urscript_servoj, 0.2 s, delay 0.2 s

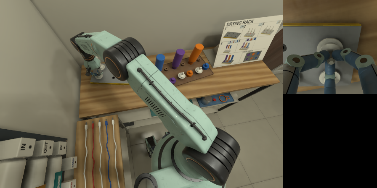R joints -32 60 50 -3 62 -10, 558 366 867, 1 3 -100, 72 69 3, 6, tips 0 -9 145, 10 7 146, -10 6 145. Torso joints 278. Base. Head -14 64. Camera 31 194 1507, 42 -11 -90, -25 -97 0
servoj([-0.5569, 1.0454, 0.8786, -0.0569, 1.0837, -0.1824])
rq_move(245)
set_thumb([0.000, -0.009, 0.145])
set_index([0.010, 0.007, 0.146])
set_middle([-0.010, 0.006, 0.145])
set_torso([0.278])
set_base([0.000, 0.000, 0.0000])
set_head([-0.2510, 1.1187])

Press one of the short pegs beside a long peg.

servoj([-0.5576, 1.0483, 0.8780, -0.0589, 1.0857, -0.1809])
rq_move(207)
set_thumb([0.000, 0.015, 0.129])
set_index([-0.023, -0.012, 0.117])
set_middle([0.021, -0.011, 0.119])
set_base([0.000, 0.000, -0.0001])
